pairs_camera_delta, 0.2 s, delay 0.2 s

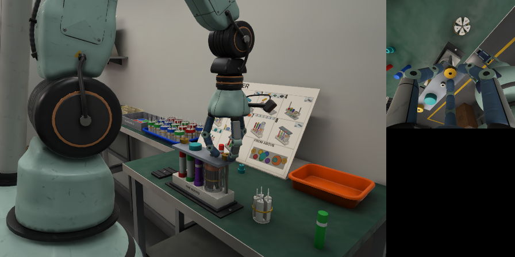R 80 56 645, 0 97 26, -72 18 -67, 34, tips 0 -25 147, 21 12 146, -22 12 147. Base. Camera 360, 0 -97 -25

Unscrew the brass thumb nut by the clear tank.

position x=+0 y=+1 z=+0 rotation rx=+0.1 ry=-14.0 rz=-3.7 grip=-16 thumb thumb_x=+0 thumb_y=+10 thumb_z=+0 index index_x=-6 index_y=-4 index_z=+0 middle middle_x=+8 middle_y=-4 middle_z=+0
